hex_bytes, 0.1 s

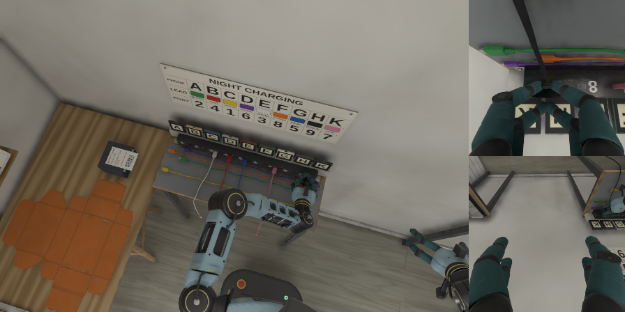R 553 997 91, 16 82 55, -96 0 28, 112, tips 19 -66 131, 19 66 131, -19 66 131, -19 -66 131. L 272 1318 370, 23 50 83, -96 -1 27, 9, tips 20 12 131, 19 -13 130, -19 -5 130, -19 5 130. Base. Camera 2227, 0 94 33, 100 0 0

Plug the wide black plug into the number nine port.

800800800800800800000800800800800800800800800800800800800802800810800800800FFF800800800800800800800800800800800800800800800
